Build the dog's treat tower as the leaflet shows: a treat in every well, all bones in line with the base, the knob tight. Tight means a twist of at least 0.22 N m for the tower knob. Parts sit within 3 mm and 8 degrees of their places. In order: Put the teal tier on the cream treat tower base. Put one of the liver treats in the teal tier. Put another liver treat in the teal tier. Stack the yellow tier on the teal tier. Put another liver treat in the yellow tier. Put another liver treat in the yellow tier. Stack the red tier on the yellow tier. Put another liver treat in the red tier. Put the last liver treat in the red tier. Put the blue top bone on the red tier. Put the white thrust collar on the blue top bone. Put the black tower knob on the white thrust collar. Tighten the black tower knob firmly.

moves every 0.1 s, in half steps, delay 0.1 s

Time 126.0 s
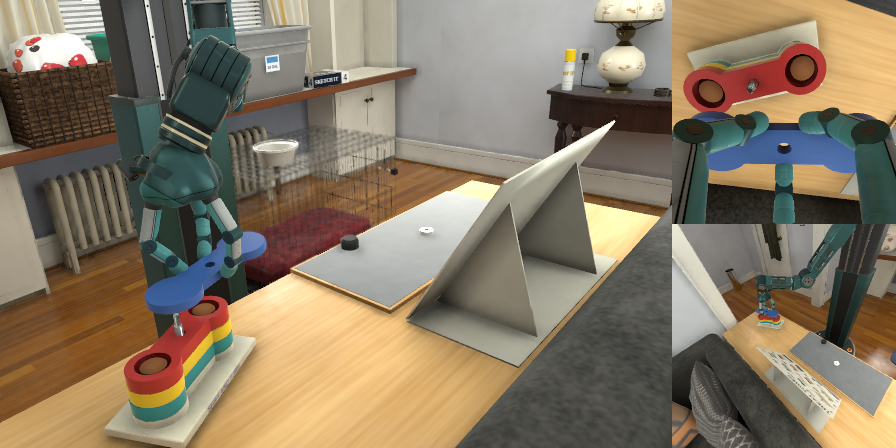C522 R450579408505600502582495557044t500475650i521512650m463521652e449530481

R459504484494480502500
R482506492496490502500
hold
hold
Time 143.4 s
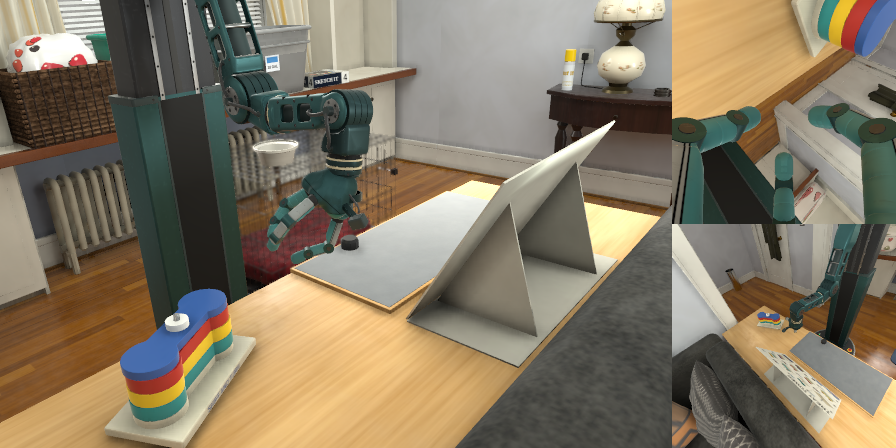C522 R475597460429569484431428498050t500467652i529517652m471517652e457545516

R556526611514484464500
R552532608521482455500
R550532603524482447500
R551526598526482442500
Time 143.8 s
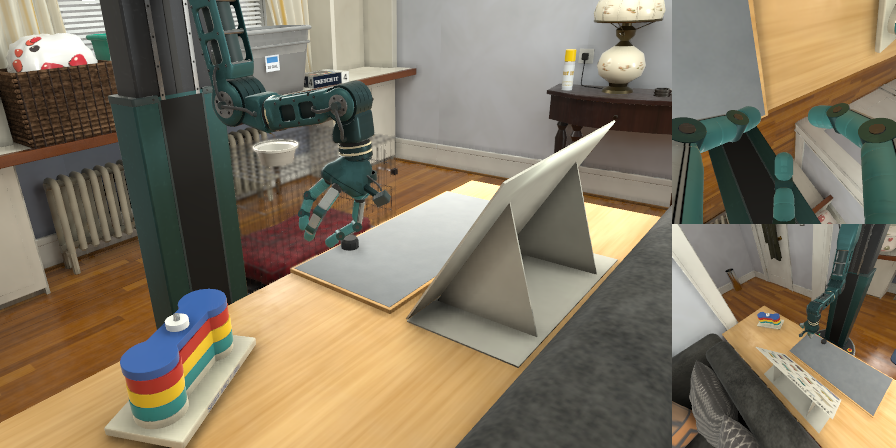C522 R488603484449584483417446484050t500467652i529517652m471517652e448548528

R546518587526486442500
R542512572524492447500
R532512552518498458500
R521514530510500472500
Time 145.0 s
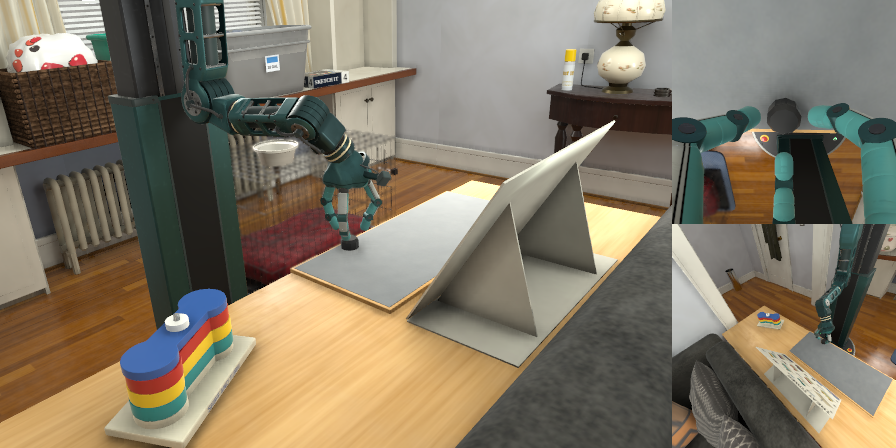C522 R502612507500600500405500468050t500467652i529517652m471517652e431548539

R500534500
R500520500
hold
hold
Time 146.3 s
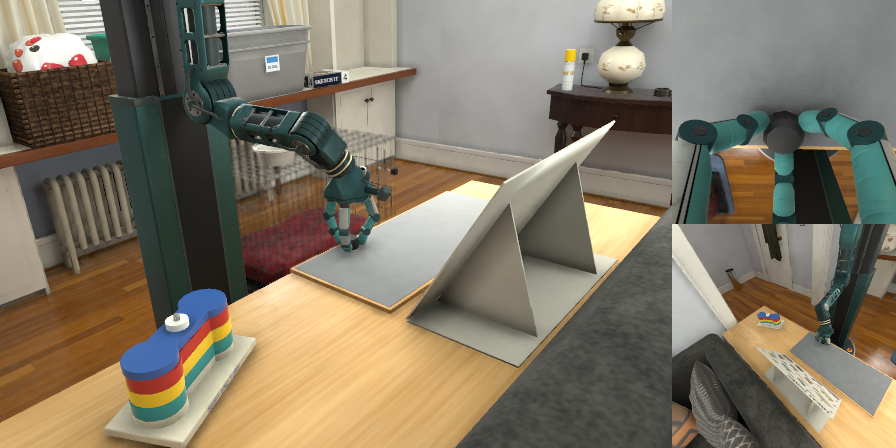C522 R502618507500600500405500468032t500476652i521512652m479512651e432549539

Rm514492494
Ri486492493
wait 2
R499474498
R496446491
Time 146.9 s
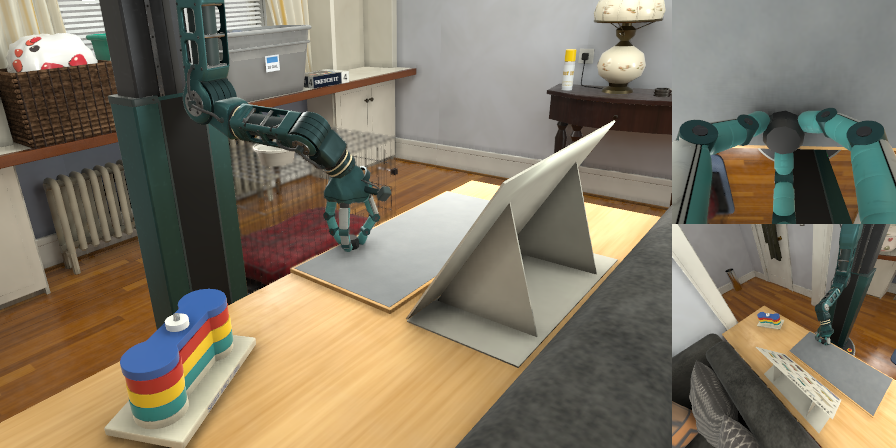C522 R502618507500600500405500468031t500477652i520512652m479512651e432549539

R482432462500506500500
R466436432500510500500
R450450408501512502500
R442466394501514502500
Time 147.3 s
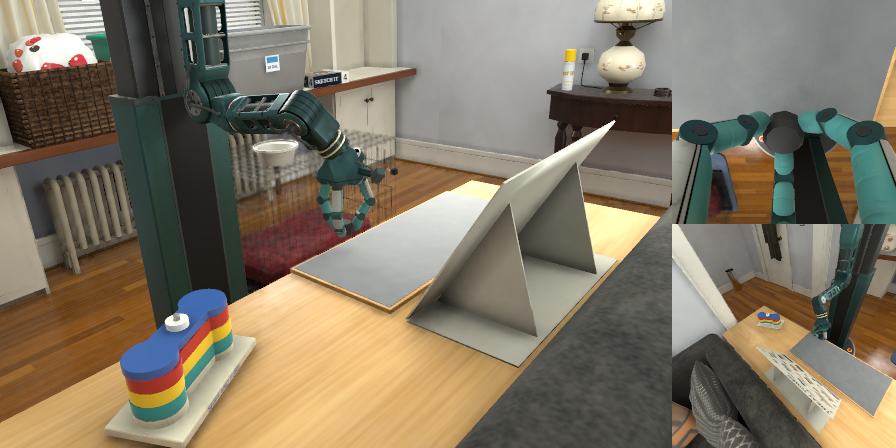C522 R498606500501600500404501472031t500477652i520512652m479512651e433549540

R440472388500514500500
R439472387498512501500
R439470387499512503500
R442470388499512503500
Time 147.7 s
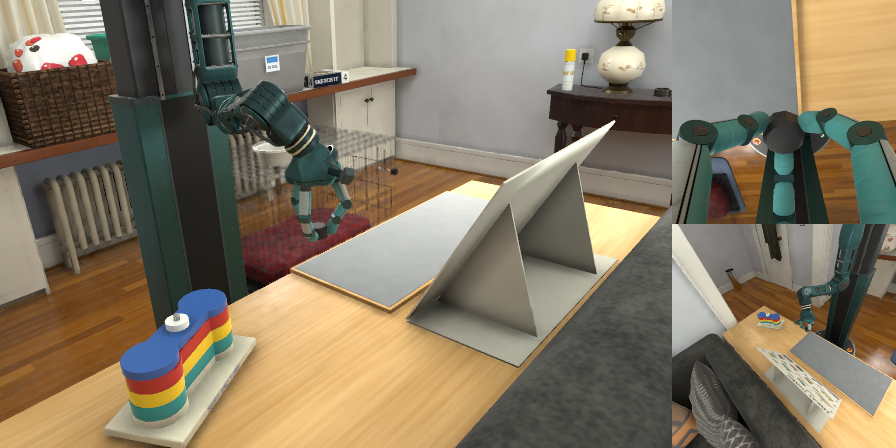C522 R486599477501600501402501481031t500477652i520512652m479512651e439549533

R442466388499512503500
R440466388499512503500t500512495i487491493m513491494
R440468388501512502500i487491494m513491494
R439470391501510502500i487491494m513491494
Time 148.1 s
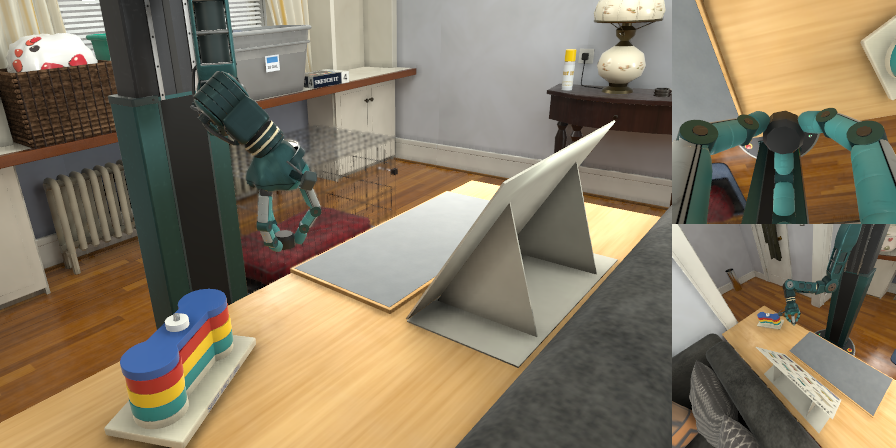C522 R473592453500600500400500490031t500477652i520512652m479512651e442547515

R439470391498510501500i487491494m513491494
R438470389498512501500i487491493m513491494
R439468391498514501500i487491493m513491494
R441466392498514501500i487491493m513491494
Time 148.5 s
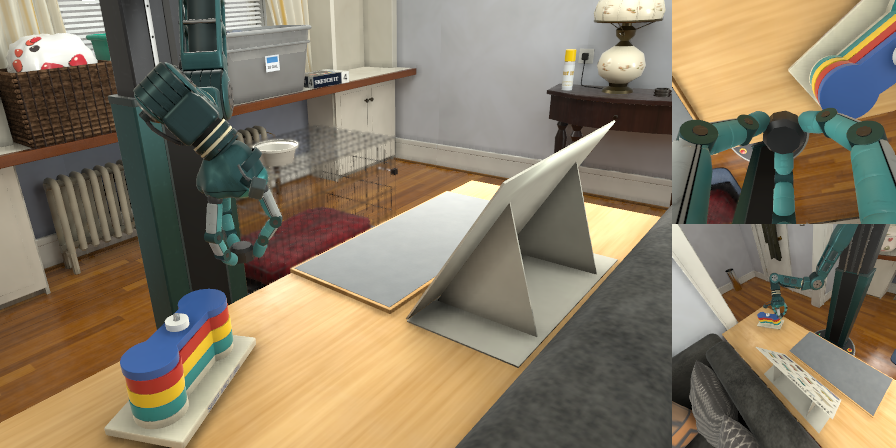C522 R459586430500600501400500498031t500477652i520512652m479512651e440539494

R446470403498512501500i487491494m513491494
R452476418498512501500i487491494m513490494
R464490443498510501500i487490494m513490494
R475502465i487490494m513490494
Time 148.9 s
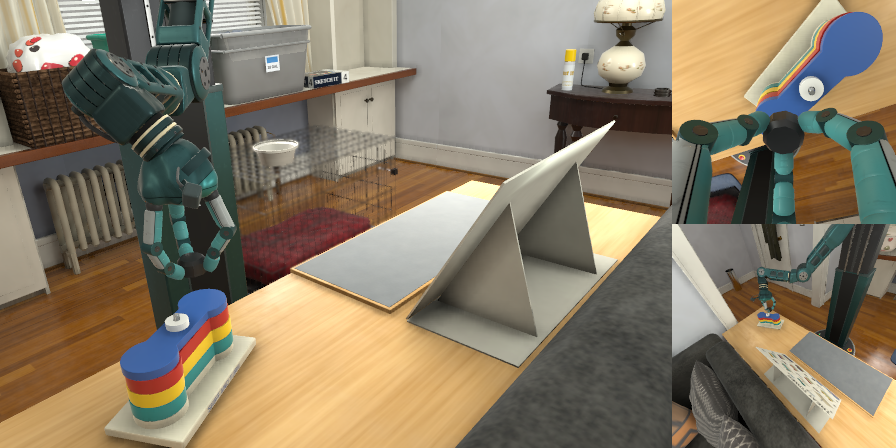C522 R448580409500600501400500508031t500477652i520512652m479512651e435526476

R487504484498502501500i487490493m512490493
R496502495i487490493m512490494
Ri487490493m512490494
Ri487490493m512490494
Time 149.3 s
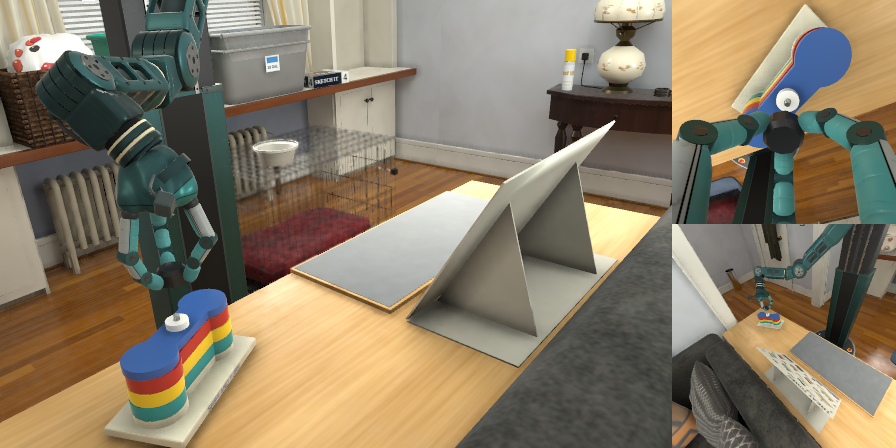C522 R444580405500600500401500511031t500477652i520512652m479512651e433522472

Ri487490493m512490493
R500504500i488490493m512490493
R499508498i488490493m512490493
R498510496i488490493m512490494
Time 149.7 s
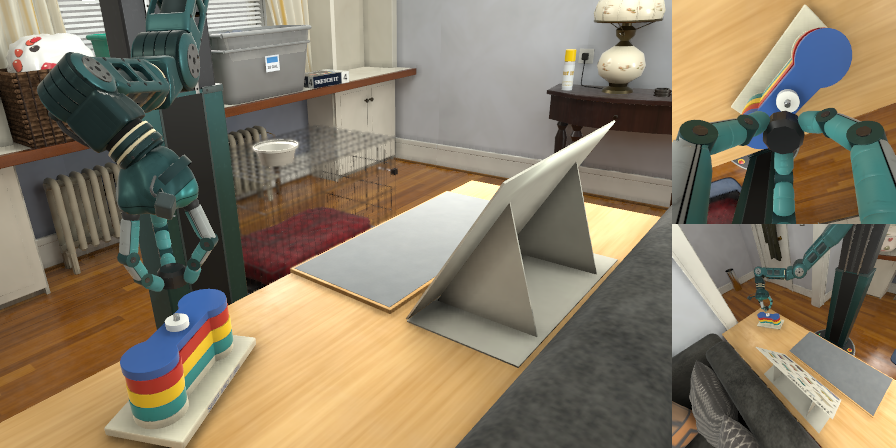C522 R444581405500600500401500511031t500477652i520512652m479512651e433522472

R498510496i488490493m512490494
R498510496i488490493m512490494
R499510498i488490493m512490494
R499512498i488490494m512490494
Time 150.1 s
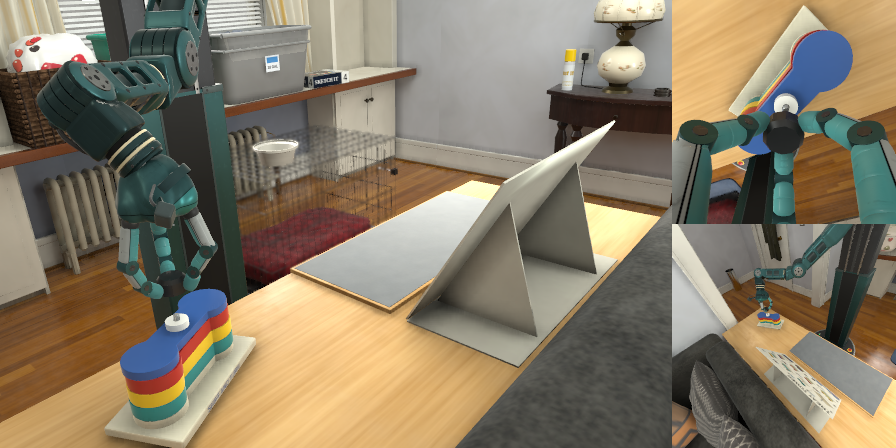C522 R444583404500600500401500511031t500477652i520512652m479512651e433521471

R499512498i488490494m512490494
R501510497t500512494i488490494m512490494
R499510498i488489493m512489494
R499510498i488489494m512489494
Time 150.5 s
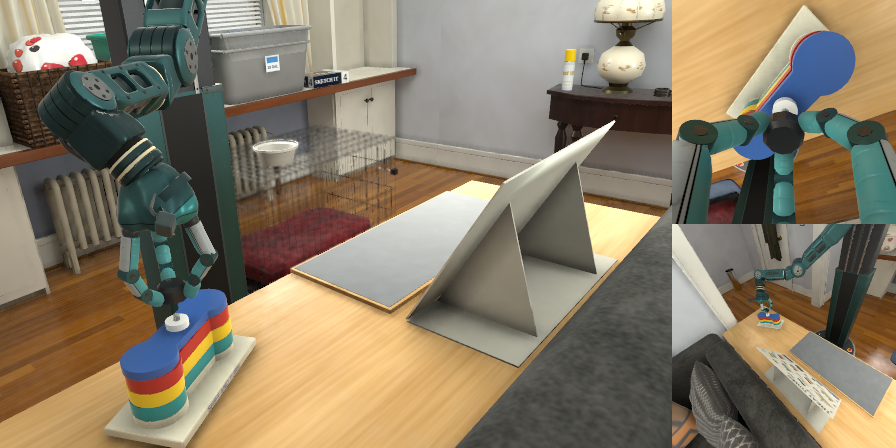C522 R444586403500600500401500511031t500477652i520512652m479512651e433521471

R499510498t500512495i488489494m512489494
R500512500i488489494m512489494
R500512500i488489493m512489494
R500510500i488489493m512489494
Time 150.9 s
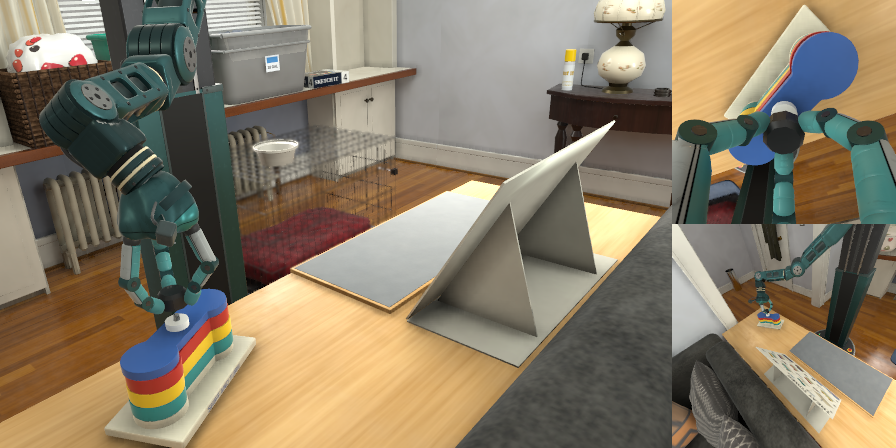C522 R444588403500600500401500511031t500477651i520512652m479512651e432520470

R502510499i488489493m512489494
R500512500i488489494m512489494
R500512500i488489494m512489494
R500512500i488489494m512489494
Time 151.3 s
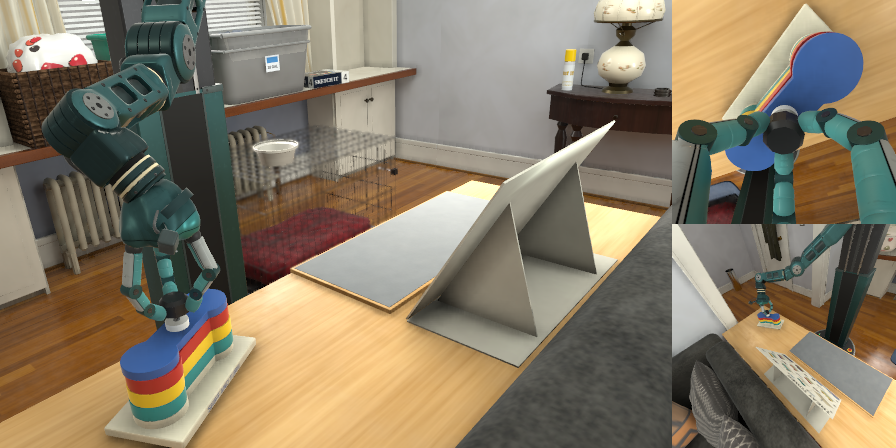C522 R444591403500600500401500511031t500477651i520512652m479512651e432519469

R500510500i488489494m512489494
R500506500i488489494m512489494
Ri488489494m512489494
Ri488489494m512489494
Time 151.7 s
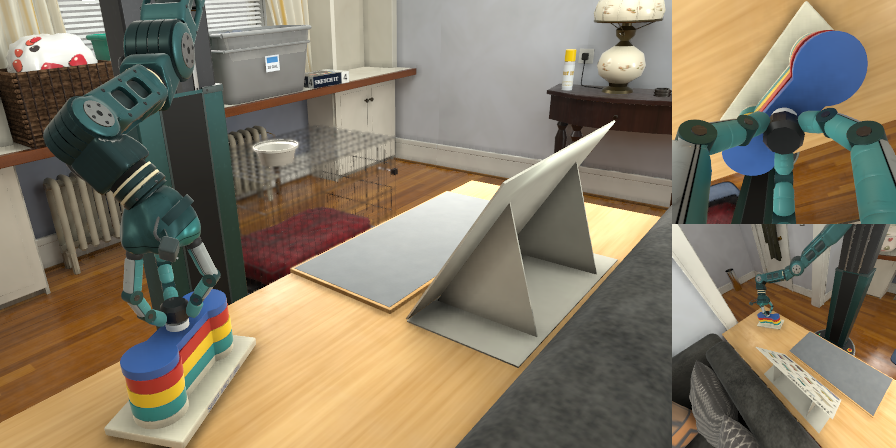C522 R443592403500600500401500511031t500477651i520512652m479512651e432518469

Ri488489494m512489494
Ri488489494m512489494
R502500499500514500500i489489494m512489494
R502500499500532500500i489489494m512489494
R502500499500554500500i489489494m512489494
R502500499500570500500i489489494m512489494
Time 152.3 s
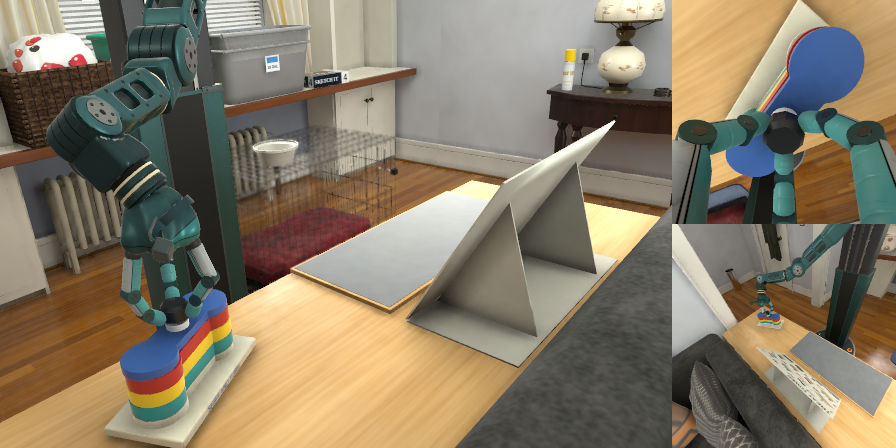C522 R443592403500600500402500521031t500477651i520512652m479512652e433521471

R502500499498580501500i489489494m512489494
R502500499498582501500i489489494m512489494
R502500499500584500500i489489494m512488494
R502502499500582500500i489489494m512489494
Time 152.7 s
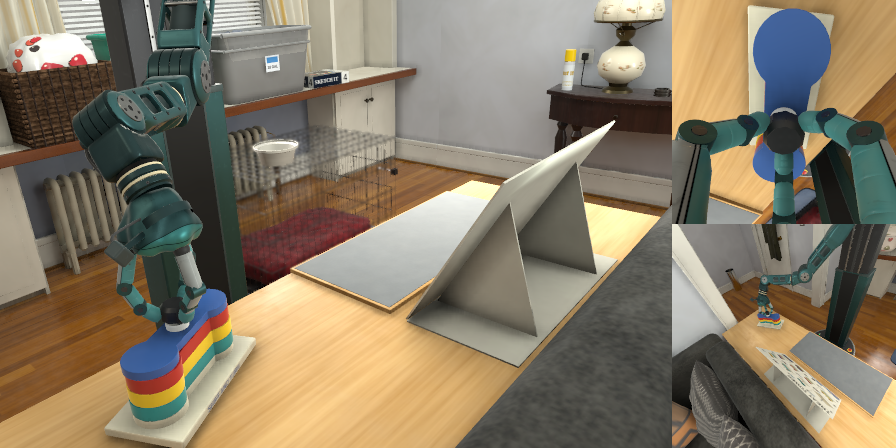C522 R443592403500600500428500570031t500477651i520512652m479512652e435531481

R502500499498572501500i489489494m511489494
R502500499498556501500t500511495i489490494m511490494
R502500499500536500500t500505498i495495498m505495498
R502500499501516502500t500499500i500500501m500500501
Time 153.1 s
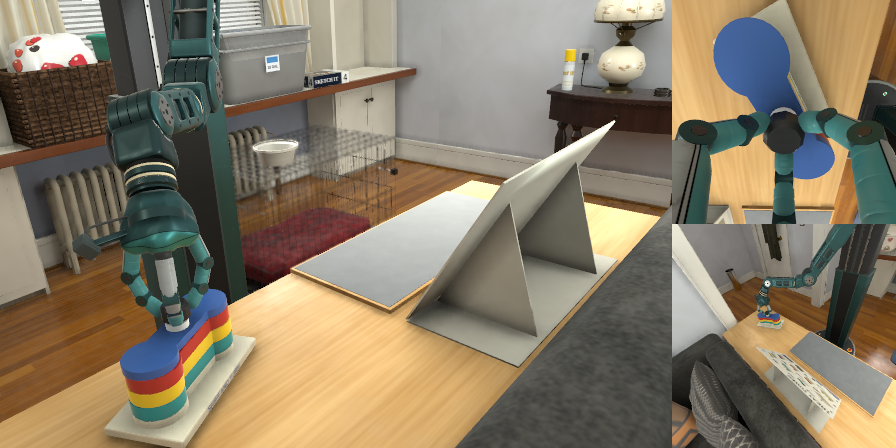C522 R443592403500600500473500596031t500477651i520512652m479512652e439534486

R502500499501506502500t500499500i501500500m499501500
Rt500499500i501501500m499501500
Rt500498500i501501499m498501499
Rt500496500i503502500m497502500
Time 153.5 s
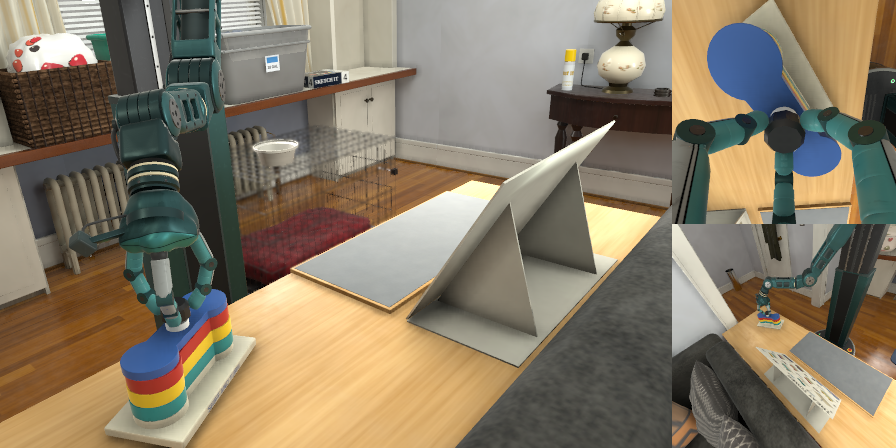C522 R444592403500600500481500598035t500475652i523513653m477513652e439534486

Rt500497500i503502499
R500502500500498500500
R500502500503480501500t500498500i502501500
R500502500508456503500m499501500
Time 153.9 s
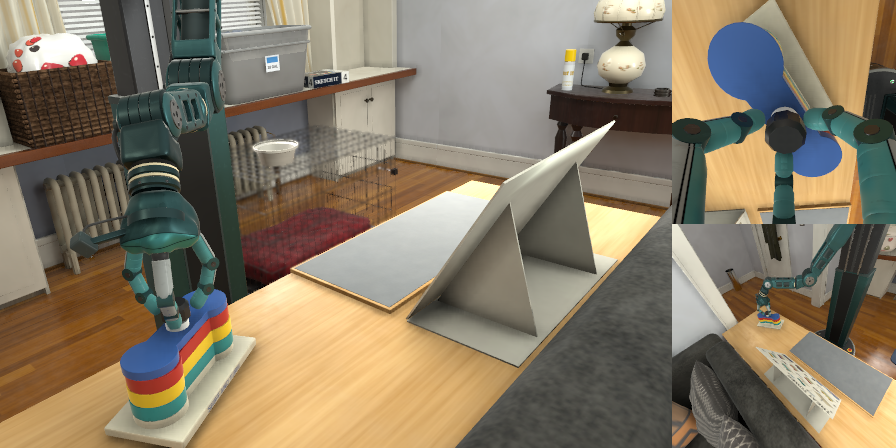C522 R444592403500600500480500598042t500472652i526515652m474515652e439534486

R499500498513428506500t500498501
R499500498515404509500
R503500497514390514500
R504500498512386514500
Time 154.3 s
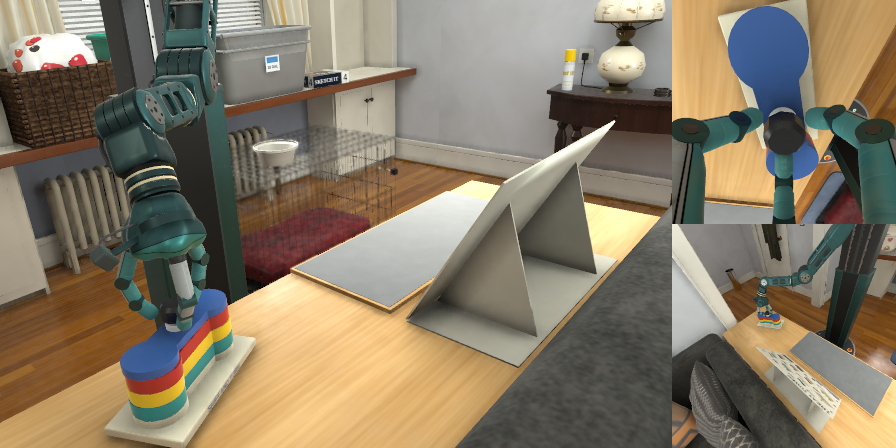C522 R444593403493600507436490576045t500469652i527515652m473515652e438528478

R504498500509386518500
R503496503504386520500
R502498506500386515500
R500498504499386507500t500499500
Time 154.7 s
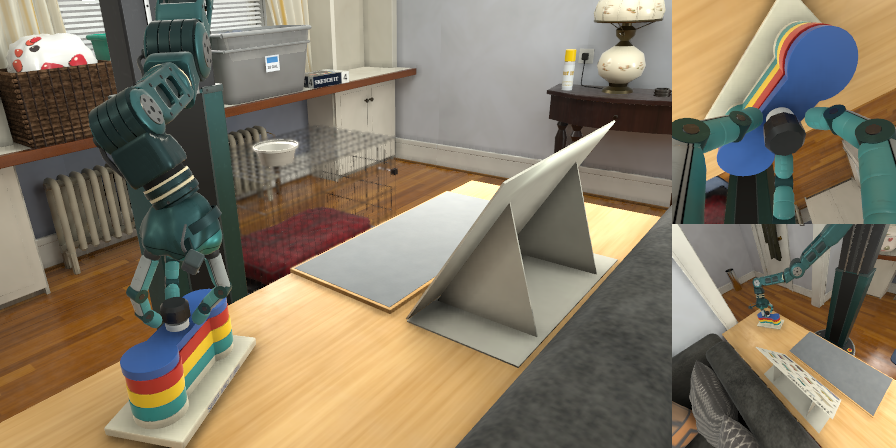C522 R444593403476597500403476503045t500469653i527515652m473515652e440518468

R497500503501386502500
R497500503501386502500
R497500503501386502500
R498498501500386500500
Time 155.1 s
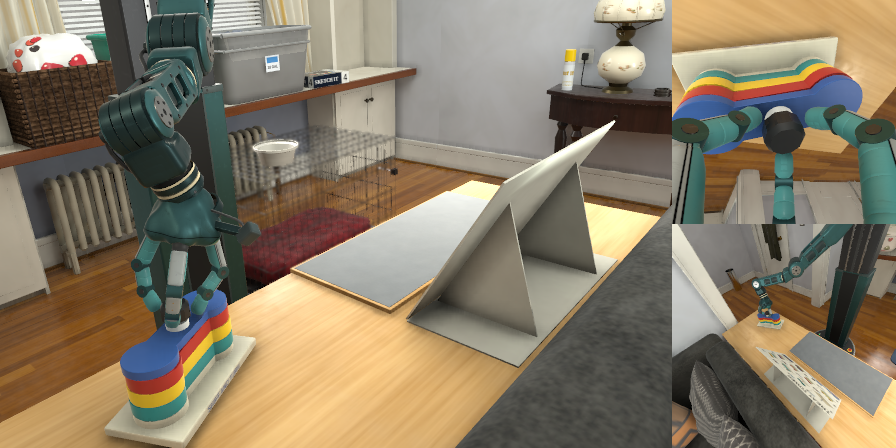C522 R444593403481596480434472430045t500468653i527515652m473515652e441517467

R498498501502386499500
R496500502502386499500
R497500499500386500500
R497500499500386500500
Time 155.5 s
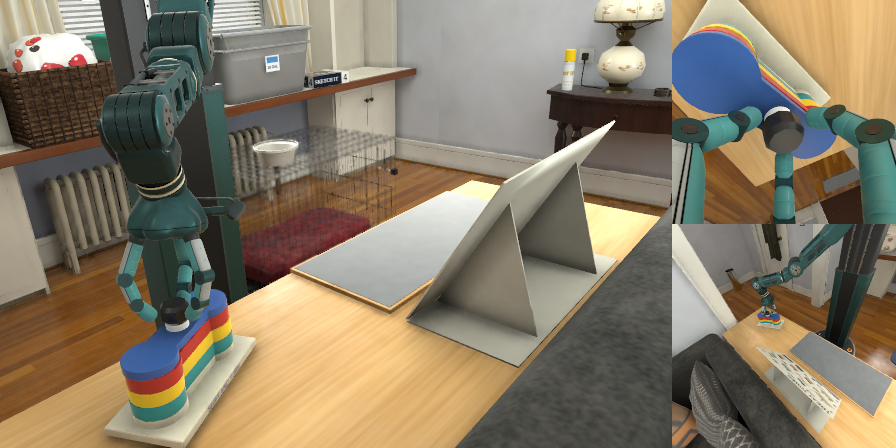C522 R443592403503596472508472404046t500468653i527515652m473515652e441516466

R499500498501384502500
R499500498499384503500
R498500496498386501500
R499500498500388500500
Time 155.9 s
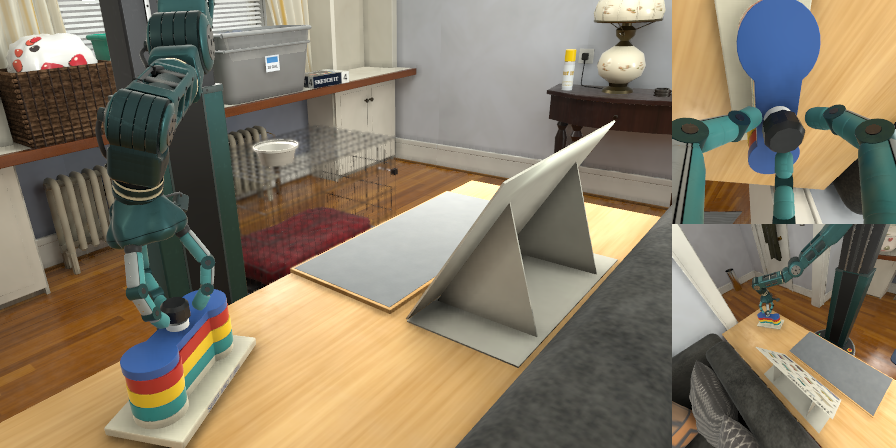C522 R443592403522596484577472443046t500468653i527515652m473515652e441516467

R500498496500386500500
R500500496500384500500
R501500497498386501500
R503500497498386501500
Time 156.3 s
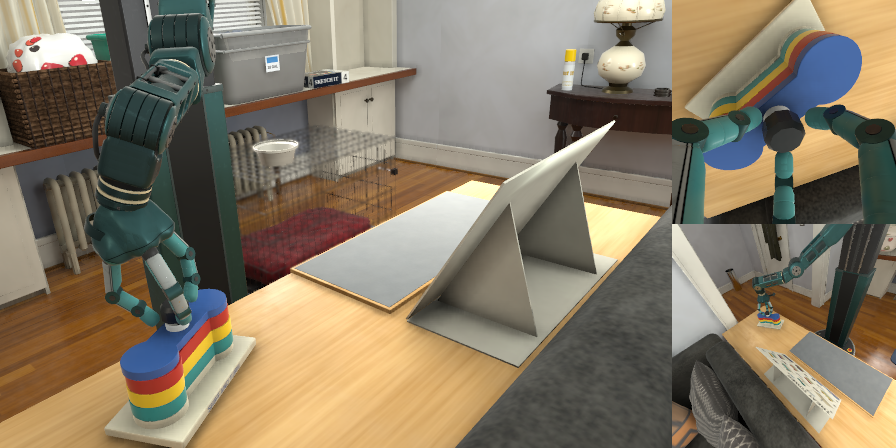C522 R443592403528596506594472520046t500468653i527515652m473515652e441517467

R504500498500386500500
R503500497500386500500t500502500
R501500497498402501500t500507500i495497500m505497500
R502500499498422501500t500506500i496498500m504498500
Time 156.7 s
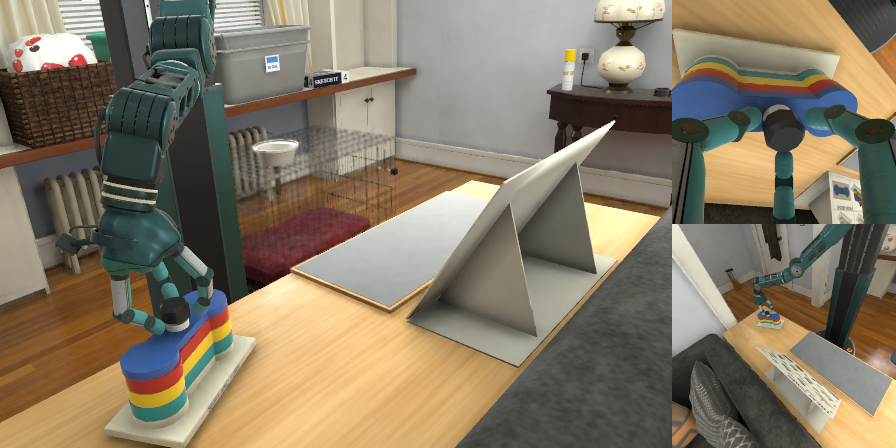C522 R444592403514596525548472583045t500469653i527515652m473515652e441517468

R501502502499454498500t500505498i494496498m506497498
R500500500t500501500i500500501m501499500
Ri501500500
R500500500500504500500t500506499i494497498m505497499
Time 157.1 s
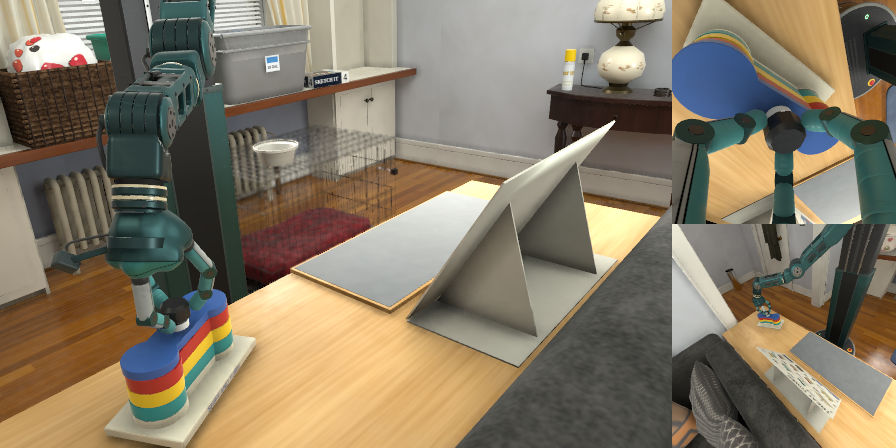C522 R444592403504596527514472595036t500474652i523513652m478513652e441518468

R499500503500522500500t500511496i487492494m512493495
R499500503500546500500t500512495i485491493m514492493
R497500503500574500500t500512494i485491493m514492493
R497498503501598502500t500513494i484491492m515491492
